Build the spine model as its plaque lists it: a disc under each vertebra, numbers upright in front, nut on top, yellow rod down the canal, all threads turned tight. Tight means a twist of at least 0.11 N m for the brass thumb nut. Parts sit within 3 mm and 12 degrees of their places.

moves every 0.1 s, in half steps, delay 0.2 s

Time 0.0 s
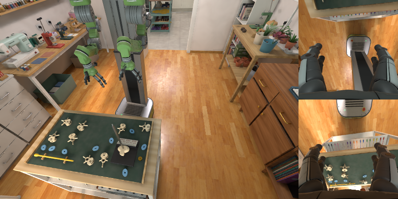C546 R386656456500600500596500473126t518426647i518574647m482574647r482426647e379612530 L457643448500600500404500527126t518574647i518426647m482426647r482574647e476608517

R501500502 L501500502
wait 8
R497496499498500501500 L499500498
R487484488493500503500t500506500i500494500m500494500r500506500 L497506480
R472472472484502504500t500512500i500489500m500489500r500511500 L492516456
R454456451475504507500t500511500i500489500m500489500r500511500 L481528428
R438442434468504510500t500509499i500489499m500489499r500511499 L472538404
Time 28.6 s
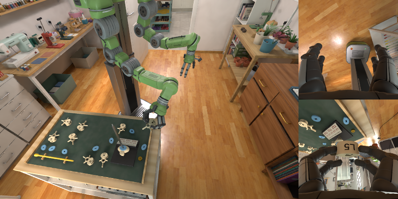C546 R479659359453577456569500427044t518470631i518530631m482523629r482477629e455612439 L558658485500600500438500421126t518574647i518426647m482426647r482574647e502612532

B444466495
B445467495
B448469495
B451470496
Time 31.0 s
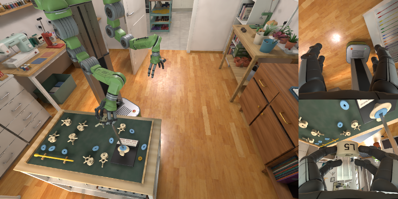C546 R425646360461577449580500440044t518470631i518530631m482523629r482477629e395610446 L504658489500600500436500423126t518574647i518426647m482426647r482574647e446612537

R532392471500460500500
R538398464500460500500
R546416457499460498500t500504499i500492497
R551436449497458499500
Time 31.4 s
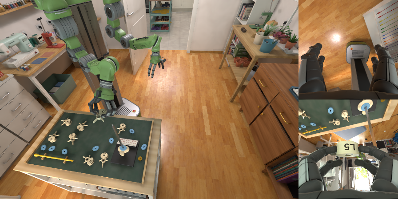C546 R434621351481577439595500470044t518470631i518530631m482523629r482477629e397603443 L504658489500600500436500423126t518574647i518426647m482426647r482574647e447612537

R552466440498460501500
R549494438500462500500
R537506450499470498500
R521508466499480498500
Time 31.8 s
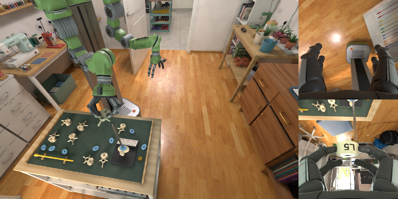C546 R445615338498577436600501498043t518470631i518529631m482523629r482477629e401597434 L504658489500600500436500423126t518574647i518426647m482426647r482574647e446613537

R510506486
hold
hold
hold
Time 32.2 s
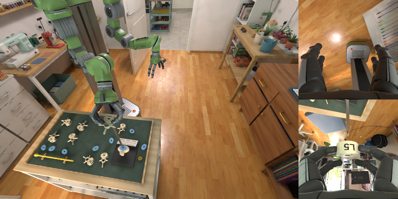C546 R448616334503577436600500505043t518470631i518529631m482523629r482477629e401596431 L504658489500600500436500423126t518574647i518426647m482426647r482574647e446612537

hold
hold
hold
hold
hold
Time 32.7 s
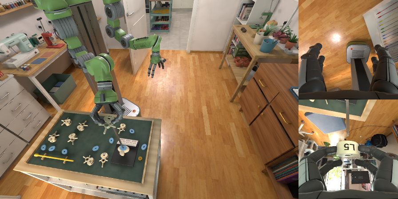C546 R448616335503577436600500504043t518470631i518529631m482523629r482477629e401596431 L504658489500600500436500423126t518574647i518426647m482426647r482574647e446612537

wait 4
R500508504495500498500
R500518506490498497500
R498526507491498499500
R498528505493500498500
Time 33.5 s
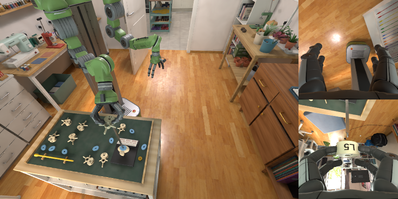C546 R448619335504574433600499505043t518470631i518529631m482523629r482477629e400599433 L504658489500600500436500423126t518574647i518426647m482426647r482574647e446612537

R499530503
R499532503
R499538503
R499542503
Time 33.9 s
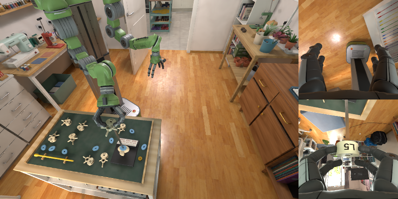C546 R448626335504573431600499505043t518470631i518529631m482523629r482477629e399604435 L504658489500600500436500423126t518574647i518426647m482426647r482574647e446612537

R499554503
R499566503
R499572503
R499574503
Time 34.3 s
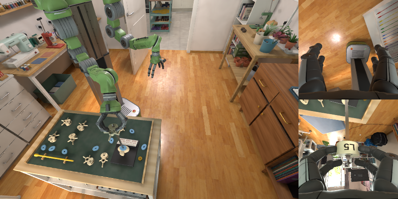C546 R448639335504573431600499505043t518470631i518529630m482523629r482477629e397609437 L504658489500600500436500423126t518574647i518426647m482426647r482574647e446612537

R499574503
R499574503
R497572503
R499572503
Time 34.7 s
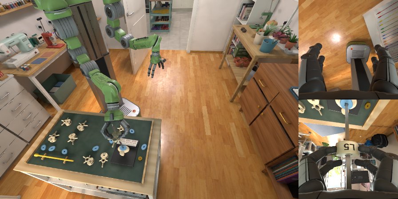C546 R448654335504573431600499505043t518470631i518529630m482523629r482477629e396614438 L504658489500600500436500423126t518574647i518426647m482426647r482574647e446612537

R499574503
R497574503
R499572503
R499570503
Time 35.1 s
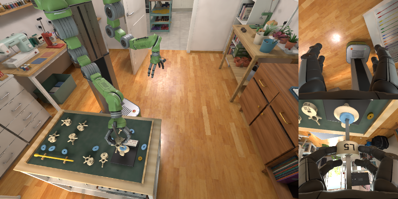C546 R448671335504573431600499505043t518470631i518529630m482523629r482477629e397618438 L504658489500600500436500423126t518574647i518426647m482426647r482574647e446612537

R499558503
R497542503
R500522504
hold
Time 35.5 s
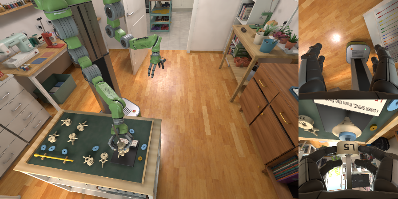C546 R448685335504573431600499505043t518470631i518529630m482523629r482477629e398620437 L504658489500600500436500423126t518574647i518426647m482426647r482574647e446612537

R499498503
hold
Rt500504499i500495499
R499498503t500501500i500498500
R497500503t500499501i500501500m500501500r500499500
Rt500499502m500502500r500498500
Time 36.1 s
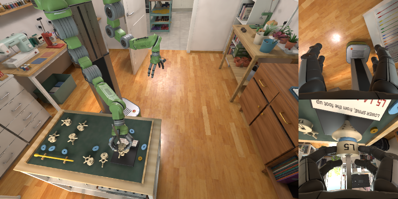C546 R448686335505573431600499505044t518469632i518530631m482523629r482477629e398620437 L504658489500600500436500423126t518574647i518426647m482426647r482574647e446612537

Rt500498503i500502499m500503500r500497500
Rt500498503i500502501m500503500r500497500
Rt500497504i500503503m500504500r500496500
Rt500500501
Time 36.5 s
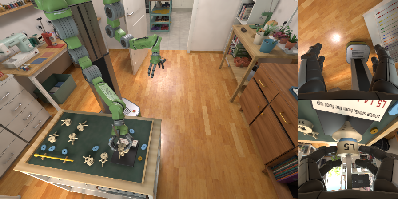C546 R448686335504573431600499505049t518467634i518532631m482525629r482475629e398621437 L504658489500600500436500423126t518574647i518426647m482426647r482574647e446612537

Rt500500499i500502503m500508505r500492505
hold
R500498504t500500498
R497496520m500503502r500497502
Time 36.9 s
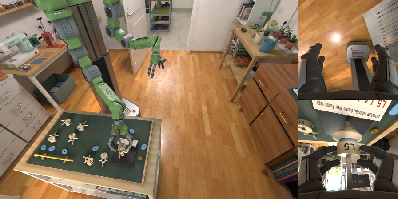C546 R448686335505573431600499505052t518466635i518535635m482532633r482468633e398621437 L504658489500600500436500423126t518574647i518426647m482426647r482574647e446612537

R496494540
R496494557
R496494563t500499501
R502504568500490500500
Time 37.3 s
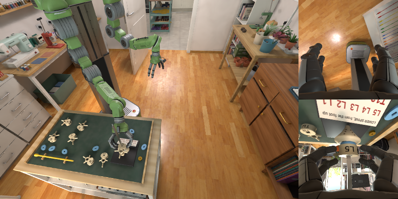C546 R447685343505573431600498505052t518466634i518535635m482535635r482465635e394623443 L504658489500600500436500423126t518574647i518426647m482426647r482574647e446612537

R510514571503480501500
R516518575503464501500
R521520578503450503500
R523526572505444502500
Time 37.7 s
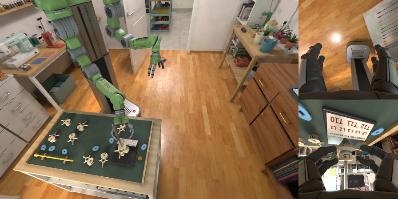C546 R450687358515573434598499521053t518466635i518535635m482535635r482465635e387628454 L504658489500600500436500423126t518574647i518426647m482426647r482574647e447612537

R526532563505444502500
R525546548503448503500
R522556535503458501500
R514554520503476501500
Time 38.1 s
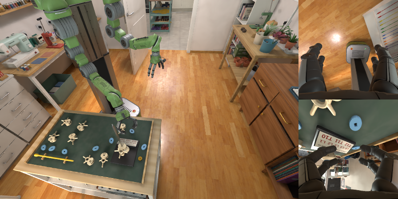C546 R456695373537576447582500558053t518466635i518535635m482535635r482465635e381630460 L504658489500600500436500423126t518574647i518426647m482426647r482574647e447612537

R507540508500490500500
R501520504
hold
hold
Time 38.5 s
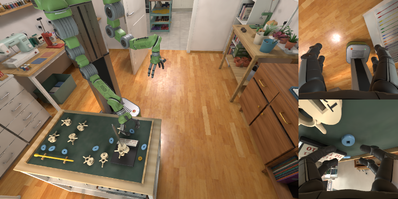C546 R458704375543576452574500567053t518466635i518535635m482535635r482465635e381632459 L505658489500600500436500423126t518574647i518426647m482426647r482574647e447612537

hold
R500500500
R500500500
hold
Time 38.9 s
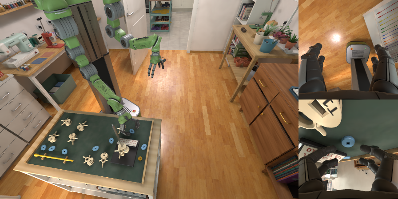C546 R458704375543576452574500567053t518466635i518535635m482535635r482465635e381632459 L504658489500600500436500423126t518574647i518426647m482426647r482574647e447612537

hold
R501510502500498500500t500502497i500497496m500497496r500503496
R501522502t500508496i500492496m500492496r500508496
R500520500t500511496i500488496m500488496r500512496
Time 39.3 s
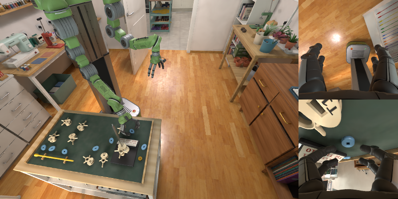C546 R458706375543577452574500567050t518467633i518533633m482533633r482467633e382632459 L504658489500600500436500423126t518574647i518426647m482426647r482574647e447612537

R498512501i500489499m500489499r500511499
R498508501i500489500m500489500r500511500
Rt500505500i500495500m500495500r500505500
Ri500495500m500496500r500504500
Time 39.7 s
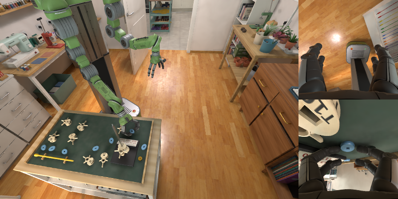C546 R459707375544576452574500567032t518476630i518524630m482522631r482478631e383632458 L504658489500600500436500423126t518574647i518426647m482426647r482574647e447612537

Rt500498500i500499500m500499499r500501499
Rt500499499i500495499m500496498r500504498
Ri500494498m500496498r500504498
Rt500503499i500493498m500495498r500505498
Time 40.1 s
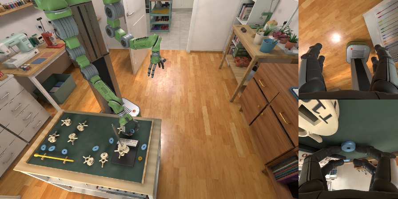C546 R459707375543576452574500567030t518477630i518523630m482518630r482482630e383632458 L504658489500600500436500423126t518574647i518426647m482426647r482574647e447613537

Ri500493499m500496499r500504499
hold
Rt500503500m500498500r500502500
hold
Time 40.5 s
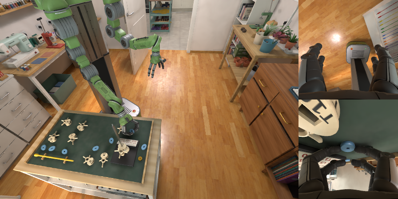C546 R459708375543576452574500567027t518478630i518521630m482513628r482487628e383632458 L504658489500600500436500423126t518574647i518426647m482426647r482574647e447612537

hold
R494490502
R494470502
R496440500500494500500
R492420501500488500500i500496499m500501501r500499501
R488398496500484500500
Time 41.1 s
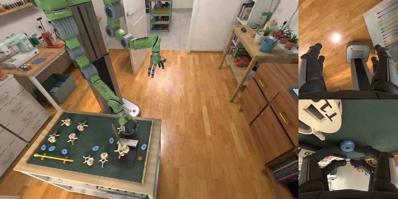C546 R458703375543577453573500568027t518477631i518521631m482512628r482488628e381631459 L505658488500600500436500423126t518574647i518426647m482426647r482574647e447612537

R484384491500482500500
R483376483500480500500
R484376480500480500500
R484376476502482499500
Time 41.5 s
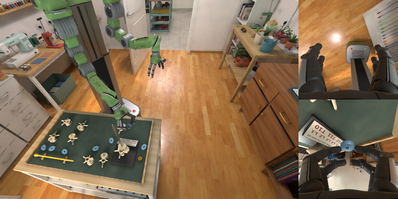C546 R456681374549577458565500576027t518477631i518521631m482513629r482487629e378627460 L504658489500600500436500423126t518574647i518426647m482426647r482574647e447612537

R483378472502484499500
R485378467500484500500t500502499
R487380464500484500500
R486382458500484500500
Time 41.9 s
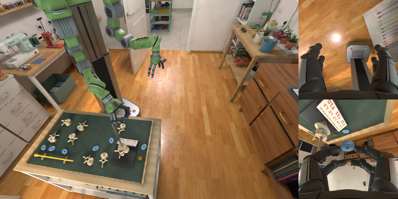C546 R452654368554577465554500584027t518477631i518521631m482513629r482487629e379619454 L504658489500600500436500423126t518574647i518426647m482426647r482574647e447612537

R488386451500482500500m500501500r500499500
R492394441500480500500
R497408430501476502500
R504436426501474502500
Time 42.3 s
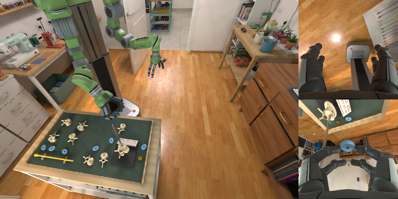C546 R450629359558576473542500591027t518477631i518521631m482513629r482487629e383607438 L504658489500600500436500423126t518574647i518426647m482426647r482574647e447612537

R509462428500474500500m500499500r500501500
R508484441499478498500t500503499
R507494461497486499500
R504498483497494499500i500495498
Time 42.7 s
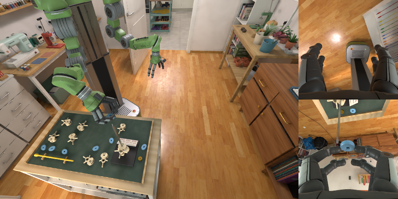C546 R452617343562577485524499597027t518477631i518521631m482514629r482487629e387592419 L504658488500600500436500423126t518574647i518426647m482426647r482574647e446613537

R502498499
Ri500496498
hold
hold
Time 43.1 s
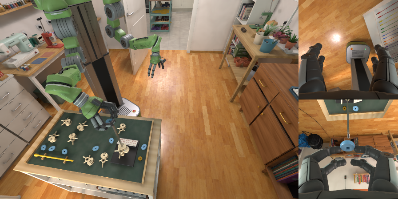C546 R452617339563577488519500598027t518477631i518521631m482513629r482487629e388591417 L504658489500600500436500423126t518574647i518426647m482426647r482574647e446612537

hold
hold
hold
hold
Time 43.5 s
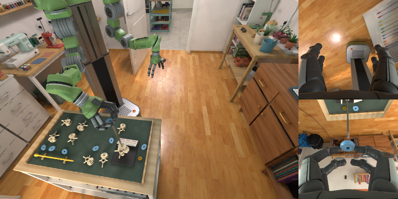C546 R453618339563577488519500598027t518477631i518521631m482513629r482487629e388591417 L504658488500600500436500423126t518574647i518426647m482426647r482574647e446612537

R500510504498500501500
R502522506496500500500
R502528506
R500530504
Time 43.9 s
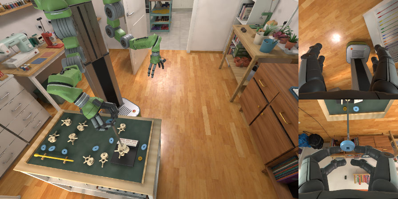C546 R453620339563576487519501598027t518477631i518521631m482513629r482487629e388593418 L504658489500600500436500423126t518574647i518426647m482426647r482574647e446612537

R499530503
R499532503
R499540503
R499550503
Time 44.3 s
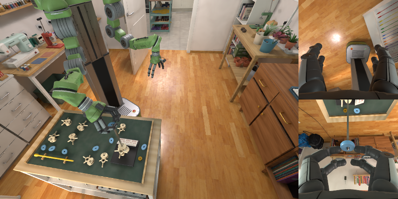C546 R453627339563576486519502598027t518477631i518521631m482513629r482487629e387597419 L504658489500600500436500423126t518574647i518426647m482426647r482574647e446612537

R499562503
R499570503
R500572504
R500572504
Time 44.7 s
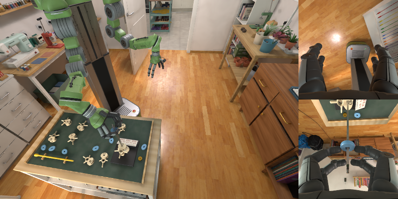C546 R453643339563576486519502598027t518477631i518521631m482513629r482487629e387603420 L504658489500600500436500423126t518574647i518426647m482426647r482574647e446612537

R499572503
R497572503
R499570503
R499572503
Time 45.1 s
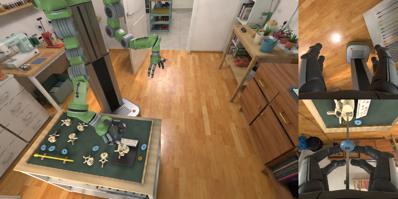C546 R453657339563576487519501598027t518477631i518521631m482513629r482487629e386609421 L504658489500600500436500423126t518574647i518426647m482426647r482574647e446612537

R499570503
R497570503
R499556503
R500542504
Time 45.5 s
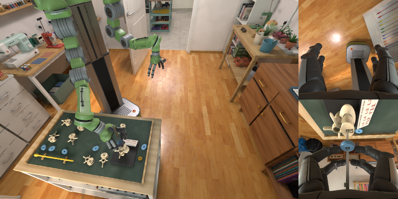C546 R453674339563576487519501598027t518477631i518521631m482513629r482487629e387612419 L504658489500600500436500423126t518574647i518426647m482426647r482574647e446612537

R500522504
Ri500496499m500501500r500499500
hold
hold
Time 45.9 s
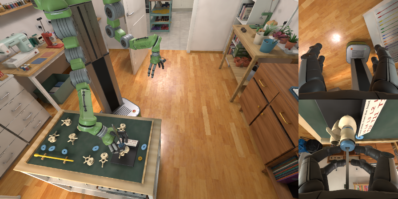C546 R453680339563576486519502598027t518477631i518521631m482513629r482487629e387613419 L504658488500600500436500423126t518574647i518426647m482426647r482574647e446612537

R499498503t500501499i500498499
R498500501t500501500i500500499m500499500r500501500
Rt500499500i500501500m500501500r500499500
Rt500498500i500502500
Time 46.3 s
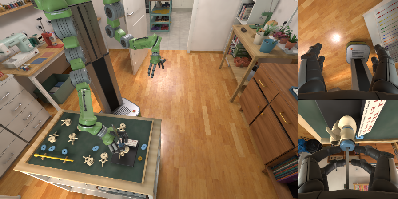C546 R453680339563576486519502598028t518477631i518521631m482514629r482486629e387613418 L504658489500600500436500423126t518574647i518426647m482426647r482574647e446612537

Rt500497500i500502500m500503500r500497500
Rt500497500i500503500m500503500r500497500
Rt500495500i500506500m500511501r500489501
Rt500498500i500504500
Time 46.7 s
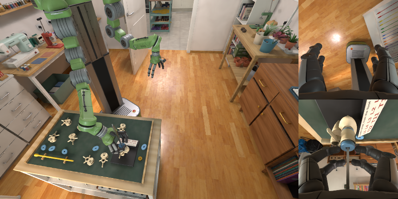C546 R453680339563576486519502598033t518474631i518524631m482516629r482484629e387613418 L504658489500600500436500423126t518574647i518426647m482426647r482574647e446612537

Ri500501500m500509501r500491501
R497498503t500497499i500504499m500509500r500491500
R479496508t500493504i500509506m500512507r500488507
R457494512t500491507i500510507m500511507r500489507
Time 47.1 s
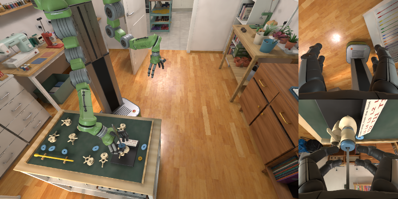C546 R452680339563576486519502598040t518472631i518528631m482526631r482474631e387613418 L504658489500600500436500423126t518574647i518426647m482426647r482574647e446612537

R444492515
R437492515500502500500
R436494512500516500500t500499502m500501501r500499501
R436494507500532500500t500499501
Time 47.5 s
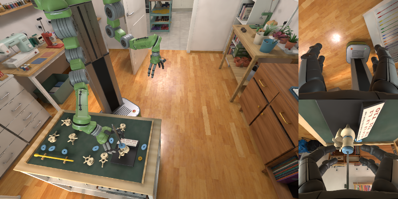C546 R441679342563576486520502598058t518463638i518538638m482537637r482463637e381617424 L504658489500600500436500423126t518574647i518426647m482426647r482574647e446612537

R432494502500546500500t500499500
R428494502500558500500t500500499
R424496503500564500500
R426496502500564500500
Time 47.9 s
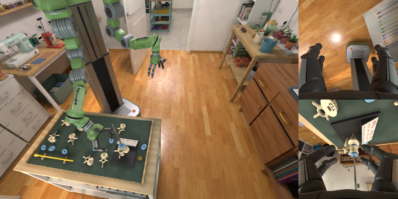C546 R424678342553577463556501583059t518462638i518538638m482538638r482462638e375624438 L504658489500600500436500423126t518574647i518426647m482426647r482574647e447612537

R426496502500564500500
R425498505500564500500
R424498508500564500500
R423498512498564501500
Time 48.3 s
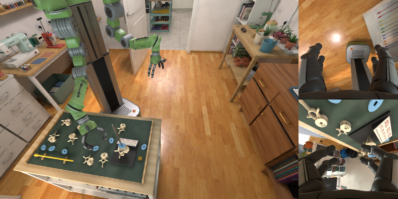C546 R409678342533577445585501553059t518463638i518538638m482538638r482462638e372627452 L504658489500600500436500423126t518574647i518426647m482426647r482574647e447612537

R423500516498564501500
R422502521500564500500
R422502525501564502500
R420506531501564502500
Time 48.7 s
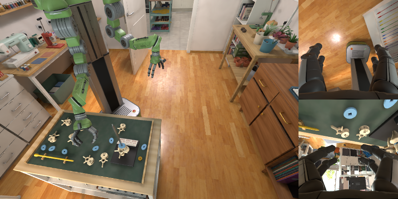C546 R391678344504576436600500507059t518463638i518538638m482538638r482462638e370628460 L504658489500600500436500423126t518574647i518426647m482426647r482574647e447612537

R418508538501564502500
R418508544501564502500
R421510551499564503500
R421514558499564503500
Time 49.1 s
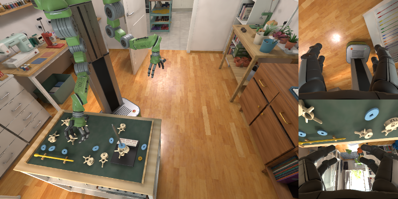C546 R370679354471577443589500455059t518463638i518538638m482538638r482462638e370628464 L504658489500600500436500423126t518574647i518426647m482426647r482574647e447612537

R423518563500562500500
R427518566502562499500
R429520567503562501500
R432522569501562502500
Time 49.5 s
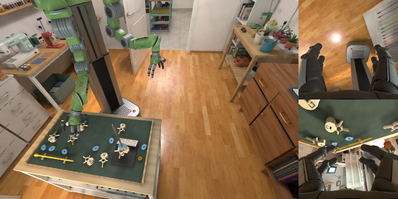C546 R355683366451577459564500423059t518463638i518538638m482538638r482462638e369628467 L504658489500600500436500423126t518574647i518426647m482426647r482574647e447612537

R435522572501562502500
R438524573503562501500
R440524572502564499500
R443524571500564500500
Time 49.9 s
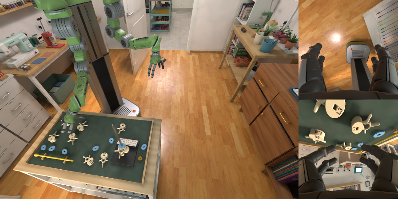C546 R340687382437577485523500403059t518463638i518538638m482538638r482462638e368628467 L504658489500600500436500423126t518574647i518426647m482426647r482574647e447612537

R447526569501564502500
R449526569503562501500
R456524558502554499500
R466524547500544500500
